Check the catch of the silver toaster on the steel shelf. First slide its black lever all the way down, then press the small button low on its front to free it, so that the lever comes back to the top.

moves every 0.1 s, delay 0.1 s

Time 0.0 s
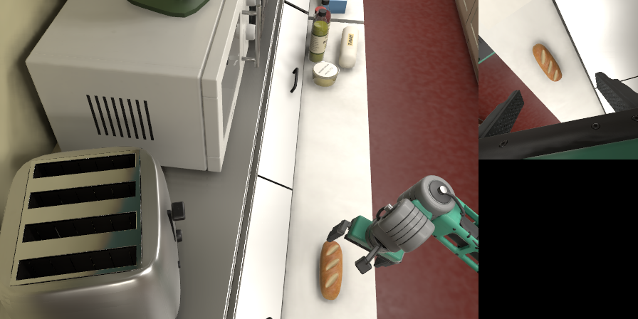C549 R573744397487592537412473538110e651718356

hold
R500498500
R500492500e500492500
R500485500e500484500
R500478500e500478500
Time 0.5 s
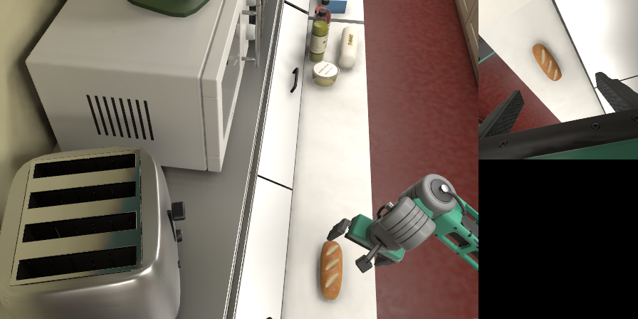C549 R573742397487592537412473538110e652717356

R500473500e501476500
R500471500e501475500
R500473500e500475500
R500477500e500476500
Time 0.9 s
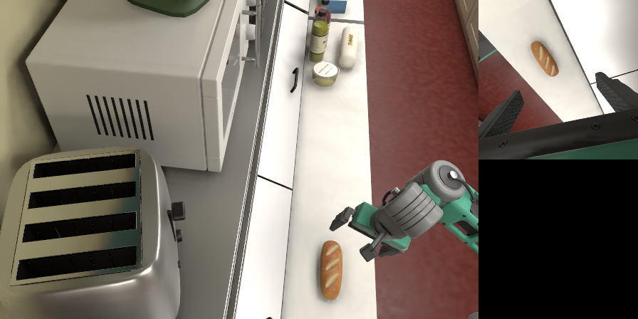C549 R573731397488592537412473538110e652708356

R500477500e500476500
R500475500e500476500
R500476500e500476500
R500476500e500476500
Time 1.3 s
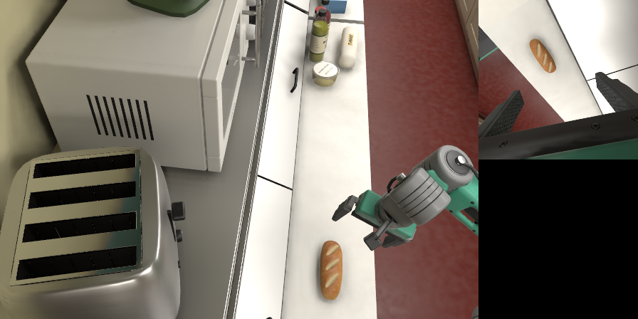C549 R573722397488592537412473538110e652698356

R500480500e500477500
R500485500e499481500
Re499489500
hold
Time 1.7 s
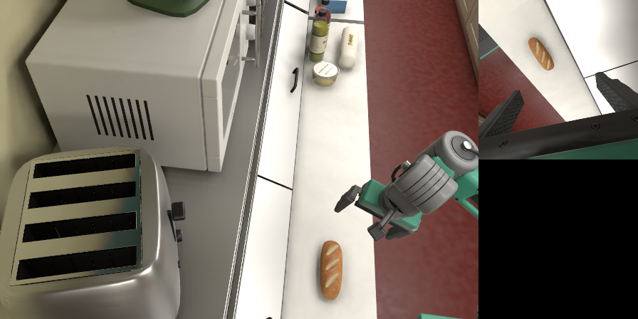C549 R573714397487592537412473538110e651688356

hold
hold
hold
R495497498498501503460
R488494495496502507460
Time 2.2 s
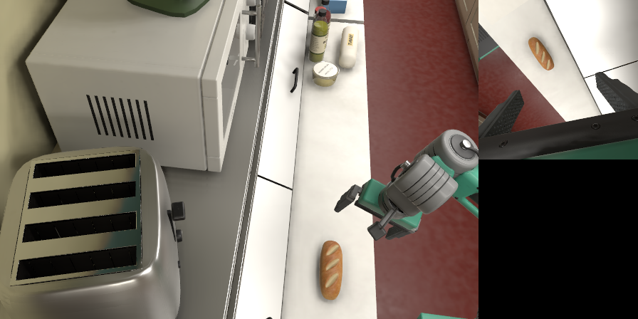C549 R572715397487592537412473538110e651688356

R480490491493504512460
R475487488491505515460e501502499
R472484487490506516460e502501499
R471483486489506517460e502500498
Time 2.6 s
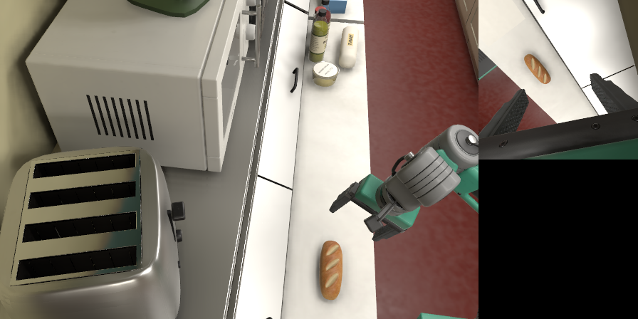C549 R564711393474592528420463547086e651688356

R470482487489505517460e503497498
R470481487488505517460
R470480487488505517460
R470480487488506517460
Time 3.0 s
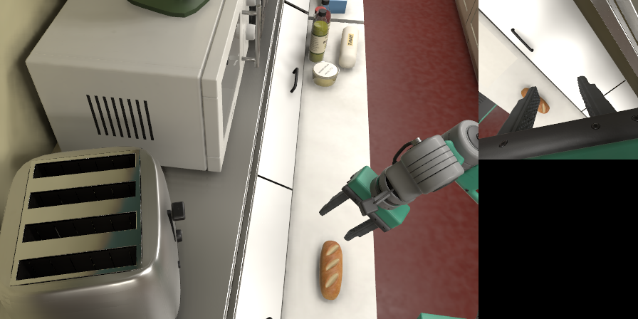C549 R552704387456588516433455559050e652687356

R469479488488505517460
R470478488487505516463
R470478489487505516500
R470477489486505516500
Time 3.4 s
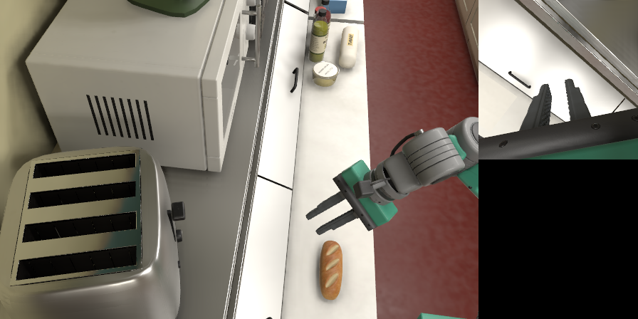C549 R542696383440580507446453570019e652686356

R472476489486504516500
R471475490486504516500
R471476491486504515500
R471475490486504515500
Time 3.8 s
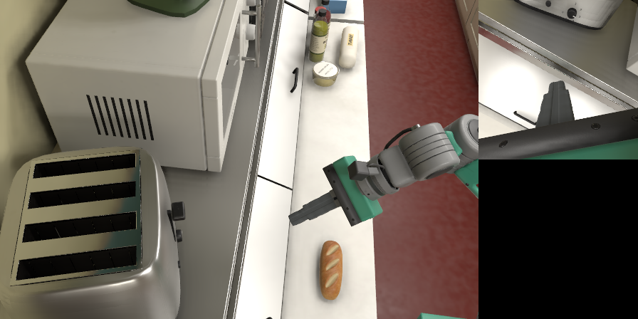C549 R529686378424564496462459583000e651686357

R472474490485503515500
R472473491485503515500
R473473492485503515500
R473473492485503515500
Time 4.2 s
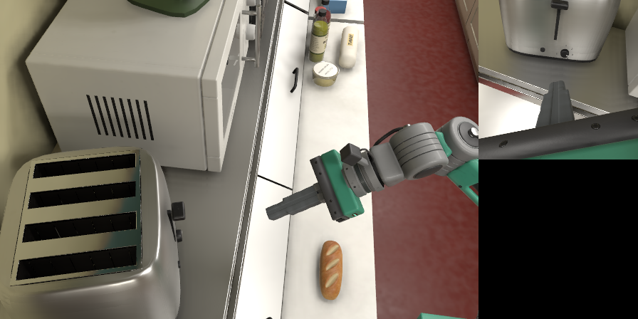C549 R517675374412547489473471592000e650686357

R474473492485503515500
R474474493485502515500
R475474493485502515500
R476475494486502514500
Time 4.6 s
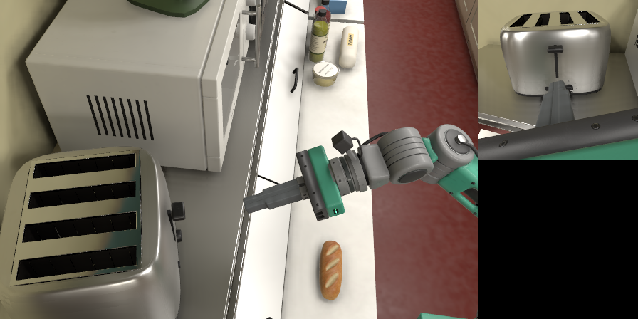C549 R508666371405528485480485597000e648687358

R481479495488502511500
R486485497491501508500
R493491498495501505500
R497497499
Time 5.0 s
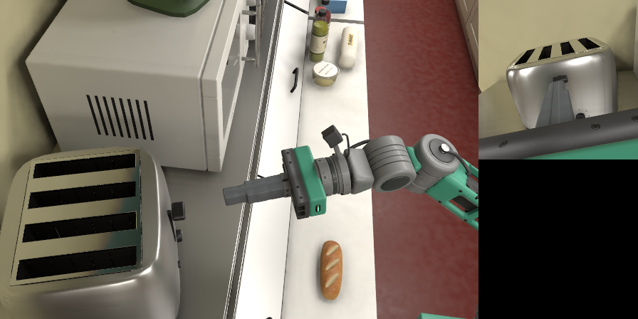C549 R500657369402511484484499599000e646687359

R500500499500500501500
hold
hold
R491497499
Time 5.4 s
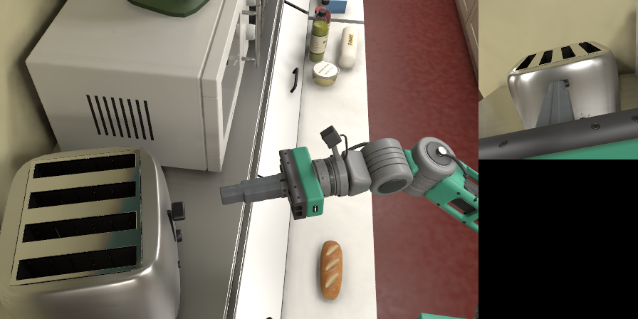C549 R499657369402509484484500599000e646687358

R480494497
R469494496
R465496495500501500500
R468500495
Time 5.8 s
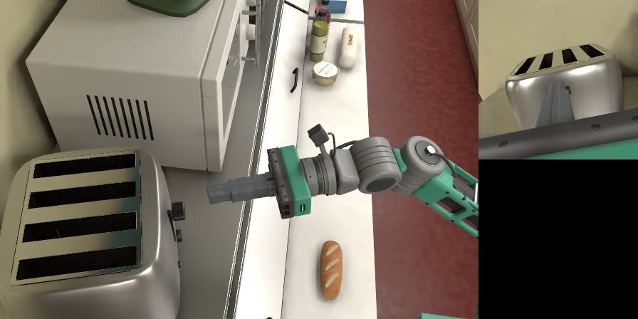C549 R490655368402509484484500599000e636688361

R473506496
R483511498
R492515499
R498521500
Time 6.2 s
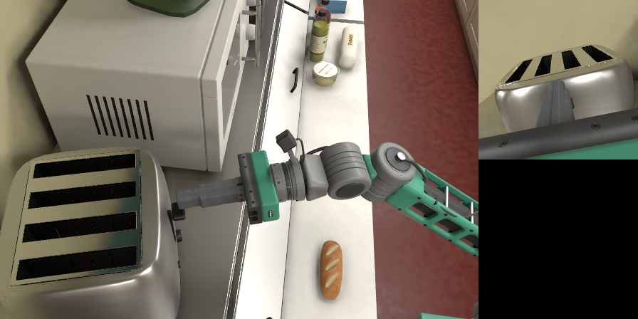C549 R481658366402509485485500599000e630690362

R500524500
R499534500
R497539500
R497540501
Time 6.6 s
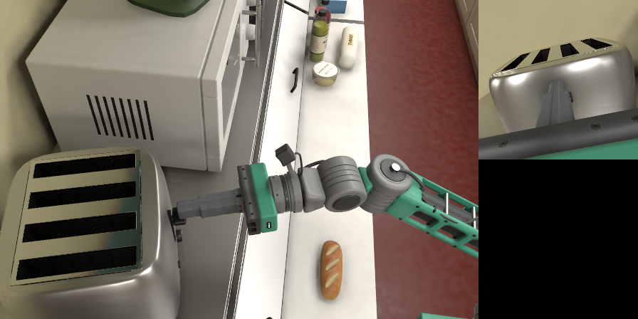C549 R481666366401507485485500599000e635689361

R497539501
R496535501
R495531501
R495524500
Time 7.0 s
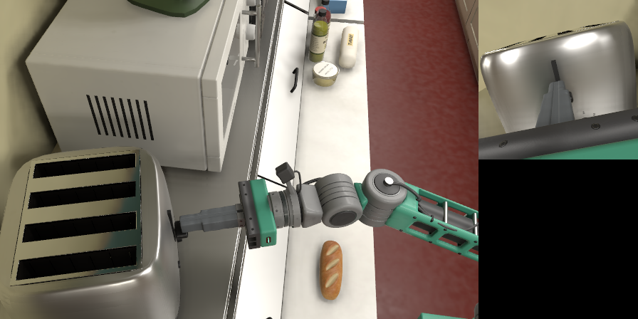C549 R482675366401505485485500599000e637690360

R497512500
hold
hold
hold
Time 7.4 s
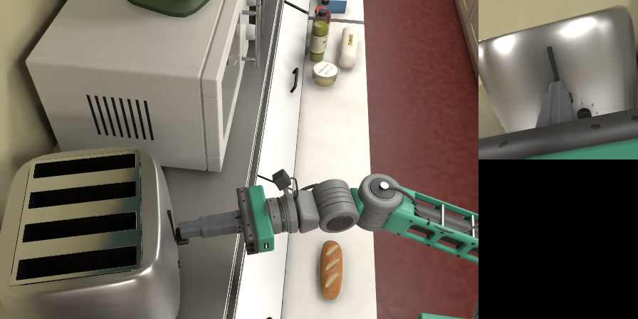C549 R481678366401507485485500599000e637690360

R503502501501500495500
R510499502501500491500
R520502502501500487500
R527508502502500486500
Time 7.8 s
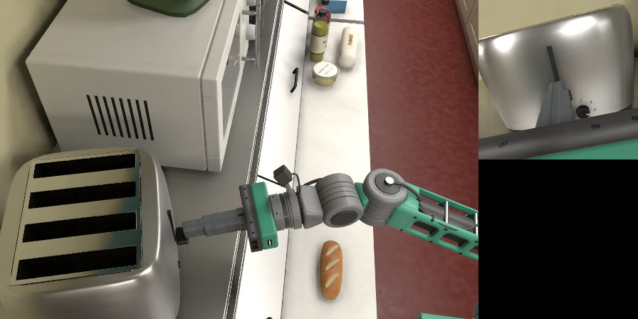C549 R485678366403517485485500599000e638689360

R525519500502500485500
R517527497502500485500
R507530496502500486500
R501523496502500490500
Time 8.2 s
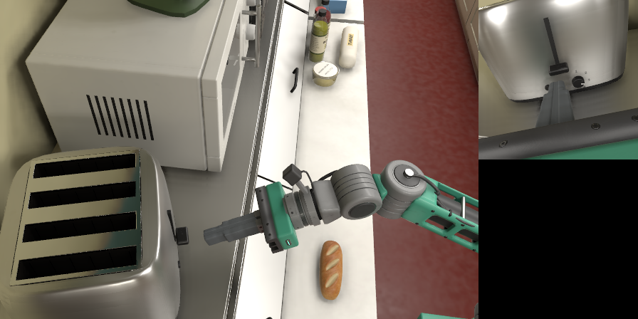C549 R492686366407534486485500599000e642688359

R500512497501500494500
R500505499
R500500500
hold
hold
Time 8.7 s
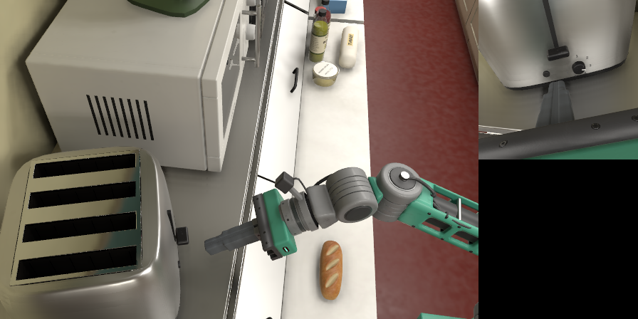C549 R492691365410541486485500599000e640688359

R496505495
R491509489
R485512486
R482510487
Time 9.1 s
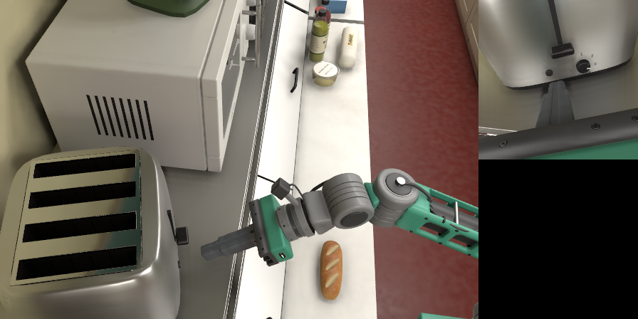C549 R490693362410541486485500599000e640688359

R482508491
R484504494
R487502497
R490500499
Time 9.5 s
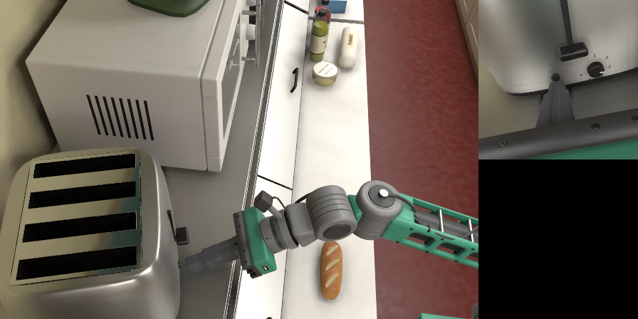C549 R482696359410541486485500599000e633690359

R492500499
R494499499
hold
hold
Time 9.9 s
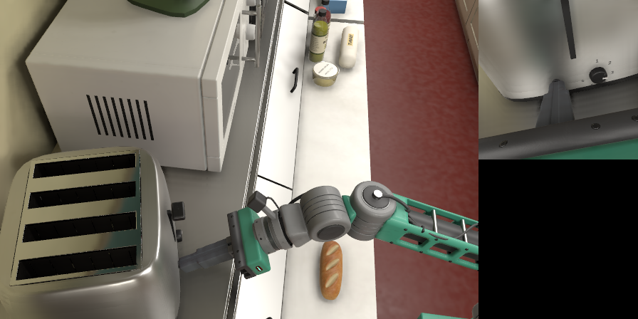C549 R481695359410541486485500599000e631690359

hold
R505501501500500500540
R515501502500500500540
R526497504500500500540
R534493505500500500540
